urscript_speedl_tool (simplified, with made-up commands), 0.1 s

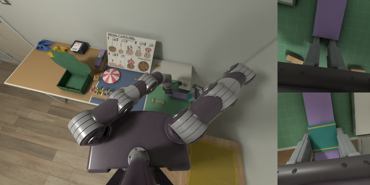R 431 861 353, -36 93 9, 23 0 97, 53. L 273 868 391, 37 93 -9, -23 0 -97, 20. Base. Camera 889, 0 91 42, 100 0 0

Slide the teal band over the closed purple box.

right: speedl(in_tool([0.095, 0.002, 0.037, 0.00, 0.00, 0.00]), a=5)
right: rq_move(121)
left: speedl(in_tool([0.000, 0.000, 0.000, 0.00, 0.00, 0.00]), a=5)
left: rq_move(201)
set_base([0.000, 0.000, 0.00])
